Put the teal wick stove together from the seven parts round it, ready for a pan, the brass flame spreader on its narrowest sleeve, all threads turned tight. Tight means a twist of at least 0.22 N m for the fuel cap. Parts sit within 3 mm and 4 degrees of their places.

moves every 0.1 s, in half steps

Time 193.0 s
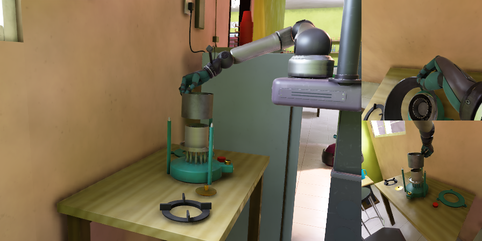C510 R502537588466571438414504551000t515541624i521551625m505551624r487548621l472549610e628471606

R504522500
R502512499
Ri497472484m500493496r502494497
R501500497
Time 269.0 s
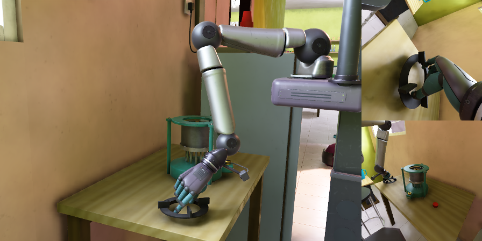C510 R501613485458587527447501415054t517499625i516592626m506544575r490540566l479539560e518483520

hold
Ri498522493
hold
hold
Ri499521494
hold
hold
Ri499520495
Ri499519495
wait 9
Ri500519495
hold
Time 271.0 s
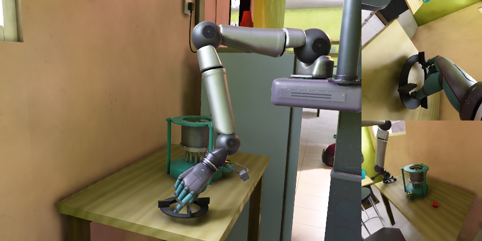C510 R501613485458587527447501415054t517499625i516591626m506544575r490540566l479539560e518483520

hold
Ri499519495
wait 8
Ri498519495
hold
hold
hold
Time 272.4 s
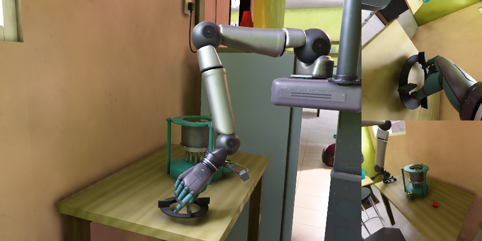C510 R501613485458587527447501415054t517498625i515591626m506544575r490540566l479539560e518483520

Ri499519495
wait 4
R503488501i500520495
R503478501e501480506
R503468501i500520494e503474505
R503466501i499521494e503468505
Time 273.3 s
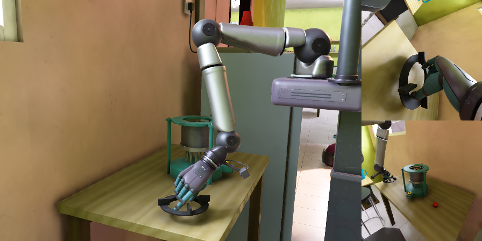C510 R501610486458587527447501415054t517498625i516591627m506544575r490540566l479539560e518481521

R502468499i499522493e504472503
R502474499
R502482499
R503488501i499523493
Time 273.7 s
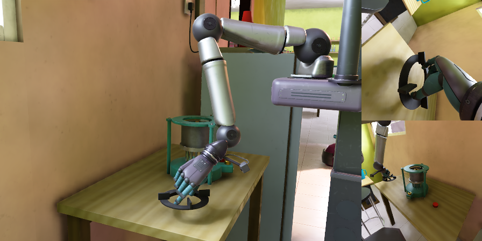C510 R501606485458586527447500415054t517498625i516591626m506544575r490540566l479539560e519477522

hold
hold
hold
R502496499
Ri499522494
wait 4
Ri498522494
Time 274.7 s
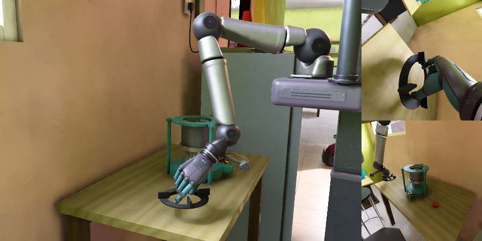C510 R501606485458587527447501415054t517498625i516591626m506544575r490540566l479539560e519476522

hold
hold
hold
Ri499522493
Ri499523493
hold
hold
Ri500523493
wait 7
Ri499522494
hold
hold
hold
hold
hold
Ri498521494
hold
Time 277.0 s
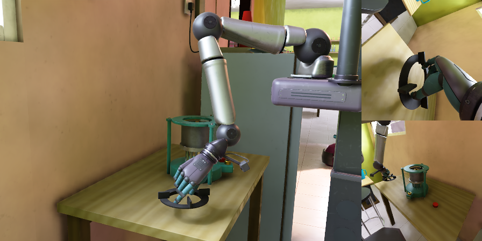C510 R501606485458587527447501415054t517498625i516591626m506544575r490540566l479539560e519476522

hold
hold
hold
R503480501i499520495
R504462503
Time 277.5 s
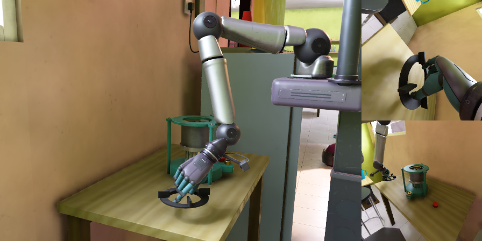C510 R501604485458587527447501415054t517498625i515591626m506544575r490540566l479539560e519476522

R504440505
R504428509501502502500
R504412518501504502500i500520495
R506402526500506500500
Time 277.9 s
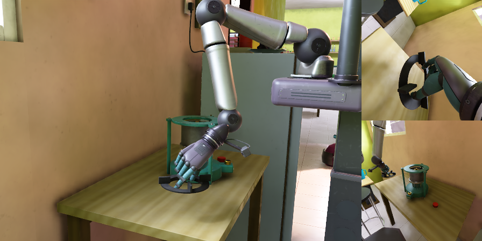C510 R501592487457586527446500416054t517498625i516591626m506544575r490540566l479539560e521465523

R506396537500508500500e540394532
R510396549500510500500
R512402558500510500500
R513406569500508500500i499521494
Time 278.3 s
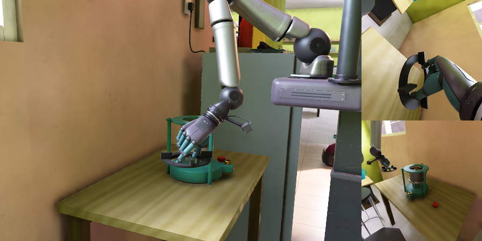C510 R502575495459586529442500419055t517498625i516591626m506544575r490540566l479539560e529447529

R514416577500508500500
R514422586500508500500
R516432594500510500500
R518438598500510500500
